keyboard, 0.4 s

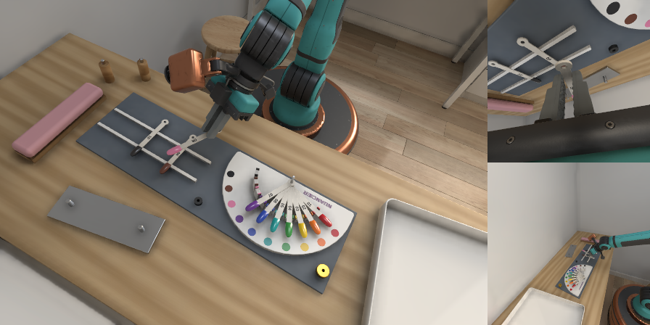R -36 542 436, -47 81 -33, 58 1 -81, 11. Camera 653, 6 84 54, 100 -7 0

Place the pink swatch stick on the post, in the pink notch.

> d84 f1 s47 e10 x4
